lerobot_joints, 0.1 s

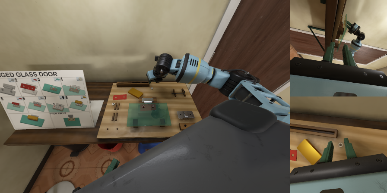R joints 86 53 -66 102 -128 77 52, 595 -315 951, 51 -5 -86, -9 -100 0, 30. L joints 20 51 -71 131 -93 -27 20, 268 45 886, 64 -77 0, 0 1 100, 24. Torso joints 452. Base. Head -27 48. Camera 157 -36 1365, 60 -30 -74, -45 -89 0
{"right_j1.pos": 85.9, "right_j2.pos": 53.2, "right_j3.pos": -66.4, "right_j4.pos": 102.5, "right_j5.pos": -127.8, "right_j6.pos": 76.8, "right_j7.pos": 52.3, "right_grip.pos": 28, "left_j1.pos": 20.3, "left_j2.pos": 51.3, "left_j3.pos": -71.0, "left_j4.pos": 131.4, "left_j5.pos": -93.1, "left_j6.pos": -26.7, "left_j7.pos": 19.6, "left_grip.pos": 22, "t1.pos": 451.9, "forward.pos": 0.0, "left.pos": 0.0, "turn_left.pos": 0.0, "pan.pos": -26.9, "tilt.pos": 47.9}

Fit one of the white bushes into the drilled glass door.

{"right_j1.pos": 83.8, "right_j2.pos": 53.0, "right_j3.pos": -67.0, "right_j4.pos": 102.0, "right_j5.pos": -129.6, "right_j6.pos": 74.7, "right_j7.pos": 52.9, "right_grip.pos": 28, "left_j1.pos": 20.3, "left_j2.pos": 51.2, "left_j3.pos": -71.0, "left_j4.pos": 131.3, "left_j5.pos": -93.0, "left_j6.pos": -26.8, "left_j7.pos": 19.5, "left_grip.pos": 22, "t1.pos": 451.9, "forward.pos": 0.0, "left.pos": -0.1, "turn_left.pos": 0.0, "pan.pos": -26.8, "tilt.pos": 47.9}
